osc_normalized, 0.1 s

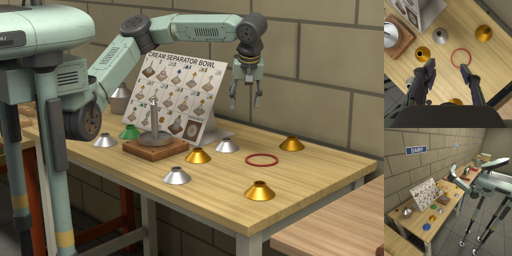R 716 -130 202, 20 31 -93, 76 -65 -6, 56. Base. Camera -404 -1318 645, 58 75 -31, 79 -62 -3

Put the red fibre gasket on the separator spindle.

[0.079, -0.053, -0.103, 0.036, -0.026, 0.028, 0.07, 0.001, -0.002, 0.000]
